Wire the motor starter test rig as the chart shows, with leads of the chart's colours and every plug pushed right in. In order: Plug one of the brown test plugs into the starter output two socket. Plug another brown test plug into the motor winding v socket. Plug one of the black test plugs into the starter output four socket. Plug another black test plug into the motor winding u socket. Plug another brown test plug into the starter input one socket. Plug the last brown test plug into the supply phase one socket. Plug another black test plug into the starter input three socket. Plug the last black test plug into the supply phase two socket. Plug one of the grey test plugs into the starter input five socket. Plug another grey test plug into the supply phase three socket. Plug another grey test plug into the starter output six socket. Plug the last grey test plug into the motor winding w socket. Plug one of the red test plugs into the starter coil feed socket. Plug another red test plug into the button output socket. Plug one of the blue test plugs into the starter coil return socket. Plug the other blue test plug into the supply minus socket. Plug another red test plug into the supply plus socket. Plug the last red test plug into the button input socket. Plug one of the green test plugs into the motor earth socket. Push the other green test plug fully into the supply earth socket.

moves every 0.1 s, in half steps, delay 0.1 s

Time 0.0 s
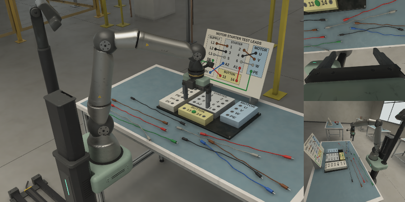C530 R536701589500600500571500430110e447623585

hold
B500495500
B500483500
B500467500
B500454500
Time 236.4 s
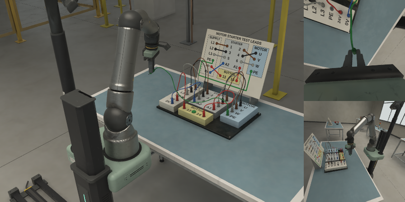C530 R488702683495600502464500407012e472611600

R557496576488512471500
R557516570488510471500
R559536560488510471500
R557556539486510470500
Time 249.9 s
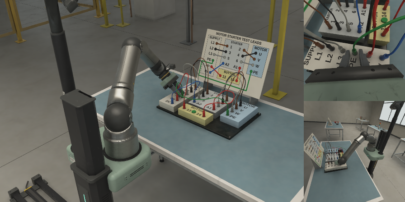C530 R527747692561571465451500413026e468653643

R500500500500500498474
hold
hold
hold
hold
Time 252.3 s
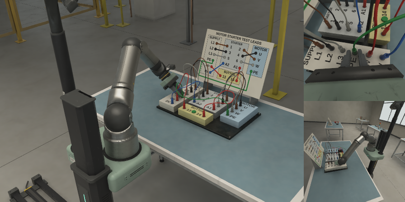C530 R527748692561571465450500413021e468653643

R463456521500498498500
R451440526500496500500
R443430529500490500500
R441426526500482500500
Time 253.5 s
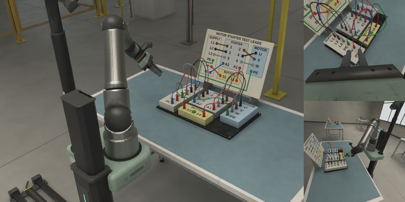C530 R499708682570571493489501401021e452618615

R489464430498476502500
R490470445500478500500
R492480461500484500500
R494488478498490502500
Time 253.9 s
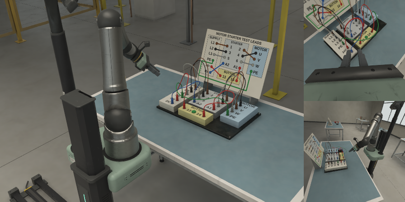C530 R496701668570571505507501400021e452606594

R498496491
R500498498500500500500
hold
hold
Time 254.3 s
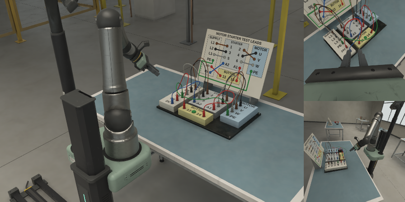C530 R496700666569572507510500400021e452604589

hold
hold
hold
hold
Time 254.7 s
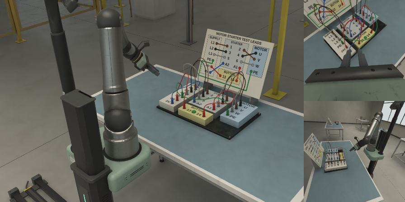C530 R496700666569572507510500400021e452604589

hold
hold
hold
hold
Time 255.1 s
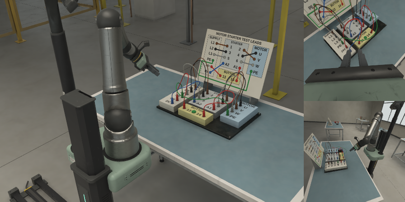C530 R496700666569572507510500400021e452604589

done
